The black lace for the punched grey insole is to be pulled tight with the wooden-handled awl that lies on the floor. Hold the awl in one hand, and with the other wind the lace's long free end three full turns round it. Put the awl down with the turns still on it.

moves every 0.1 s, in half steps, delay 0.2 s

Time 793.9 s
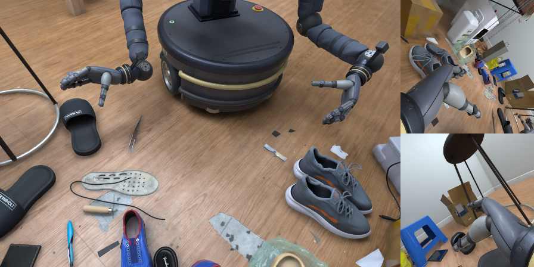C550 R421636400468514406412459524096t515488623i521606624m504606625r487607622l472604602e444595500 L598626394403519487481471594096t515512623i521394624m504394625r487393622l472396602e615621499

hold
Rm500498500
Ri498500500m500481499r500489501l500498501
Ri496500500m500456485r500458494l502476507
Ri495500500m502444462r502436467l506446496
Rm502458456r503448447l507438468
Ri498500500m502481468r502475456l504461454
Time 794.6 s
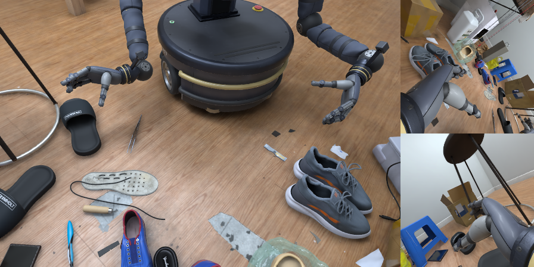C550 R421636400468514406412459524086t515488623i518605624m504573618r487578620l473590608e444595500 L598626394403519487481471594096t515512623i521394624m504394625r487393622l472396602e615621499

Rl502488462
Rm500499494l500500484
Rm500500495r500501495l501500495
Lm500502500
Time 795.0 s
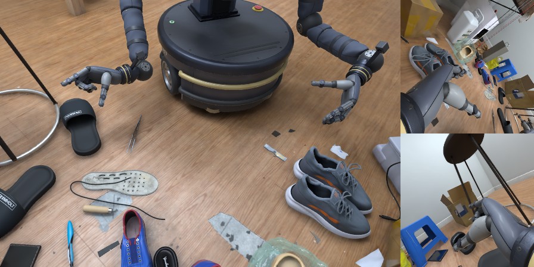C550 R421636400468514406412459524071t515488623i516605624m506543579r490539571l478539563e444595500 L598626394403519487481471594096t515512623i521394624m504394625r487393622l472396602e615621499

Li498500500m500519499r500511501l500502501
Rl500501499 Li496500500m500544485r500542494l502524507
Li495500500m502556462r502564467l506554496
Lm502542456r503552448l507562468
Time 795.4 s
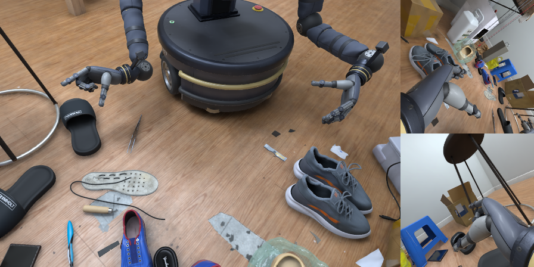C550 R421636400468514406412459524072t515488623i516605624m506543574r490540567l479538560e444595500 L598626394403519487481471594096t515512623i521394624m504399625r487395622l472396602e615621499

Li498500500m502519468r502525456l504539454
Ll501512464
Lm500501494r500500495l500500483
Rt500501500i500499500 Lt500499500i500501500m500500495r500499495l501499494
